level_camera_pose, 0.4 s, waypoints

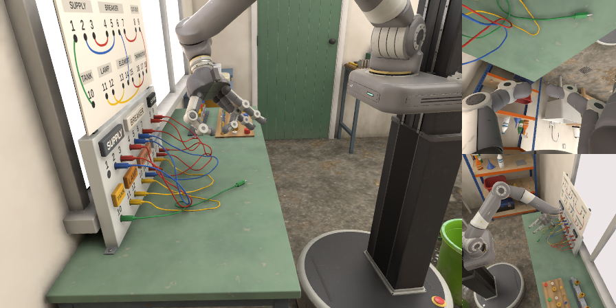R -42 277 747, 22 84 -49, 85 8 52, 22, tips 0 -24 158, 30 125 157, 0 21 160, -30 123 158. Camera 479, -2 41 91, 100 4 0
R490569437522584451585508552022t500500500i500500500m500500500r500500500

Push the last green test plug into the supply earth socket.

R496573443545585472549503587022t500501500r500502498
